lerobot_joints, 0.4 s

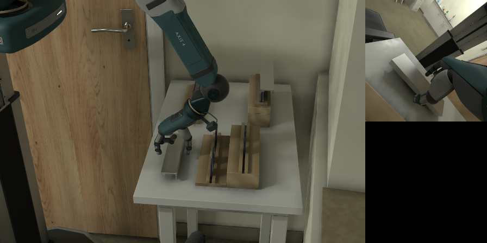R joints -6 85 65 68 169, 490 40 37, -4 11 -99, -97 -26 2, 42, tips 15 8 124, 15 86 126, 6 44 74. Torso joints 861. Camera 863 -1126 884, -24 82 -52, 96 27 -2
{"j1.pos": -6.5, "j2.pos": 85.4, "j3.pos": 65.0, "j4.pos": 67.9, "j5.pos": 169.5, "grip.pos": 43, "thumb_x.pos": 14.8, "thumb_y.pos": 8.0, "thumb_z.pos": 124.4, "index_x.pos": 15.0, "index_y.pos": 85.8, "index_z.pos": 125.6, "middle_x.pos": 6.5, "middle_y.pos": 43.6, "middle_z.pos": 73.6, "t1.pos": 861.1}

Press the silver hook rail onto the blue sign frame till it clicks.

{"j1.pos": -4.9, "j2.pos": 76.5, "j3.pos": 76.7, "j4.pos": 60.8, "j5.pos": 151.8, "grip.pos": 43, "thumb_x.pos": 14.8, "thumb_y.pos": 7.6, "thumb_z.pos": 124.3, "index_x.pos": 15.0, "index_y.pos": 85.9, "index_z.pos": 125.5, "middle_x.pos": 6.5, "middle_y.pos": 43.6, "middle_z.pos": 73.8, "t1.pos": 861.2}
